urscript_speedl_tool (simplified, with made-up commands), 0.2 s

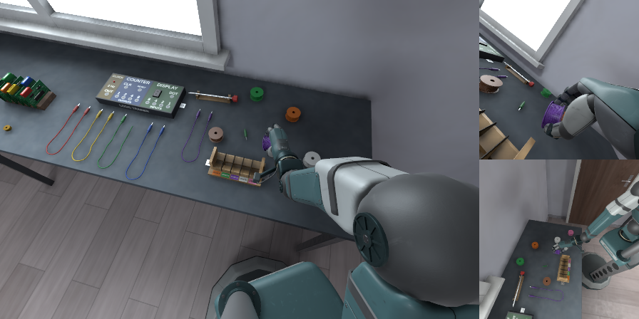R 99 629 384, -13 87 48, 4 -48 88, 40, tips 15 17 124, 21 72 126, 5 73 126. Base. Head 72 63. Camera 735, 0 89 45, 100 0 0

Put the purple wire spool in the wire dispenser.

speedl(in_tool([0.249, -0.105, -0.036, 0.11, 0.81, 0.47]), a=5)
rq_move(187)
set_thumb([0.000, 0.000, 0.000])
set_index([0.000, 0.000, 0.000])
set_middle([0.000, 0.000, 0.000])
set_base([0.000, 0.000, 0.00])
set_head([0.00, 0.00])
